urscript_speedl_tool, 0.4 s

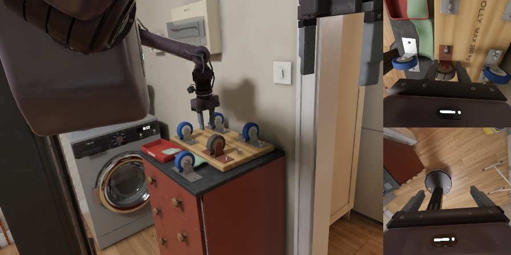R 196 72 391, 0 100 0, 23 0 -97, 110. L 25 366 1068, 0 100 0, 85 0 53, 42. Base. Camera 513, -4 33 94, 99 11 0

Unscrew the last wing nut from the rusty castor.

speedl(in_tool([0.002, 0.001, 0.001, 0.00, 0.00, 0.00]), a=5) # right
rq_move(0) # right
speedl(in_tool([0.011, -0.008, 0.000, 0.00, 0.00, 0.00]), a=5) # left
rq_move(157) # left
set_base([0.000, 0.000, 0.000])
